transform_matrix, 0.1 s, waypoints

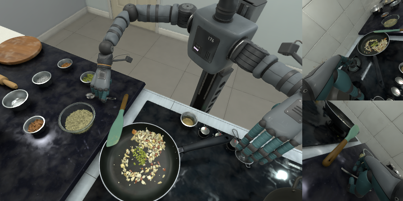R 561 -115 2, 20 10 -97, 61 77 20, 10, tips 17 29 106, 18 65 108, 6 43 72, -10 41 63, -22 40 57. L 350 385 246, 0 0 -100, -100 0 0, 96, tips 15 12 123, 21 -106 124, 4 -106 125, -13 -107 122, -28 -104 102. Camera 676 376 628, -36 -47 -80, -82 57 3
right matrix: -0.770 0.607 0.197 0.561 0.632 0.768 0.103 -0.115 -0.088 0.204 -0.975 0.002; gripper: 0.010; thumb: 0.017 0.029 0.106; index: 0.018 0.065 0.108; middle: 0.006 0.043 0.072; ring: -0.010 0.041 0.063; little: -0.022 0.040 0.057
left matrix: 0.001 -1.000 -0.002 0.350 -1.000 -0.001 -0.001 0.385 0.001 0.002 -1.000 0.246; gripper: 0.096; thumb: 0.015 0.012 0.123; index: 0.021 -0.106 0.124; middle: 0.004 -0.106 0.125; ring: -0.013 -0.107 0.122; little: -0.028 -0.104 0.102

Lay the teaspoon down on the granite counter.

right matrix: -0.772 0.605 0.194 0.562 0.629 0.770 0.105 -0.115 -0.086 0.204 -0.975 0.002; thumb: 0.018 0.028 0.106; middle: 0.006 0.043 0.073; ring: -0.010 0.041 0.065; little: -0.022 0.039 0.059
left matrix: 0.001 -1.000 -0.001 0.350 -1.000 -0.001 0.000 0.385 0.000 0.001 -1.000 0.246
